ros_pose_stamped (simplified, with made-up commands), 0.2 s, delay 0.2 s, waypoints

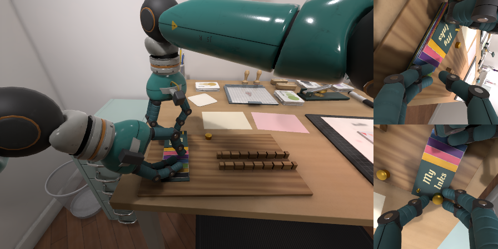R 523 35 46, 1 0 -100, -44 90 0, 21, tips 0 -19 145, 12 19 146, -12 18 146. L 424 16 43, 39 -66 -64, 42 -50 76, 8, tips 0 13 145, 12 -12 146, -12 -12 147. Base. Head -1 35. Camera 195 -2 286, 82 -1 -57, -2 -100 0
right_pose: {position: {x: 0.5233, y: 0.0354, z: 0.0459}, orientation: {x: -0.225, y: 0.974, z: -0.002, w: 0.002}}
right_gripper: {position: 0.0206}
right_thumb: {thumb_x: 0.0000, thumb_y: -0.0192, thumb_z: 0.1455}
right_index: {index_x: 0.0115, index_y: 0.0188, index_z: 0.1462}
right_middle: {middle_x: -0.0115, middle_y: 0.0182, middle_z: 0.1463}
left_pose: {position: {x: 0.4243, y: 0.0162, z: 0.0430}, orientation: {x: 0.861, y: 0.286, z: 0.087, w: 0.412}}
left_gripper: {position: 0.0081}
left_thumb: {thumb_x: 0.0000, thumb_y: 0.0133, thumb_z: 0.1452}
left_index: {index_x: 0.0115, index_y: -0.0118, index_z: 0.1462}
left_middle: {middle_x: -0.0115, middle_y: -0.0120, middle_z: 0.1467}
base: {forward: 0.0000, left: 0.0000, turn_left: 0.000}
head: {pan: -0.017, tilt: 0.609}

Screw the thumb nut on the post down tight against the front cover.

right_pose: {position: {x: 0.5251, y: 0.0385, z: 0.0458}, orientation: {x: -0.651, y: 0.759, z: -0.002, w: 0.000}}
right_thumb: {thumb_x: 0.0000, thumb_y: -0.0185, thumb_z: 0.1454}
right_index: {index_x: 0.0115, index_y: 0.0197, index_z: 0.1471}
right_middle: {middle_x: -0.0115, middle_y: 0.0177, middle_z: 0.1463}
left_pose: {position: {x: 0.4245, y: 0.0169, z: 0.0402}, orientation: {x: 0.861, y: 0.286, z: 0.086, w: 0.412}}
left_gripper: {position: 0.0111}
left_thumb: {thumb_x: 0.0000, thumb_y: 0.0134, thumb_z: 0.1450}
left_index: {index_x: 0.0115, index_y: -0.0179, index_z: 0.1479}
left_middle: {middle_x: -0.0115, middle_y: -0.0126, middle_z: 0.1463}
base: {forward: -0.0006, left: -0.0004, turn_left: 0.000}
head: {pan: -0.027, tilt: 0.599}
